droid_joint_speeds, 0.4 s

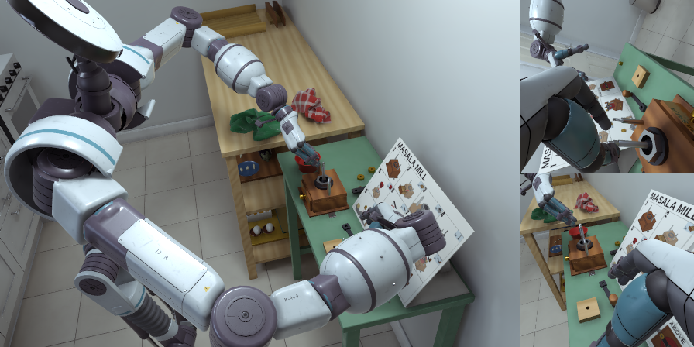R joints 79 37 -74 76 120 -74 -31, 676 -88 191, -54 19 -82, 34 94 0, 119, tips 21 -14 152, 30 130 154, 6 130 154. L joints 92 80 -106 123 85 -13 -61, 575 277 182, 62 -5 -78, -7 99 -12, 11, tips 21 -36 153, 23 -80 155, 9 -54 93. Torso joints 542. Base. Camera 516 -917 1111, -8 77 -63, 99 2 -11

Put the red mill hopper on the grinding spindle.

[0.00, -0.01, 0.00, -0.01, 0.00, 0.00, -0.01, 0.00, 0.000, 0.000, 0.000, 0.000, 0.000, 0.000, 0.000, 0.000, 0.000, 0.00, -0.01, 0.00, -0.01, 0.01, 0.00, -0.01, 0.70, 0.000, 0.050, 0.007, 0.005, -0.059, 0.008, -0.001, -0.005, 0.058, 0.000, 0.000, 0.000, 0.000]
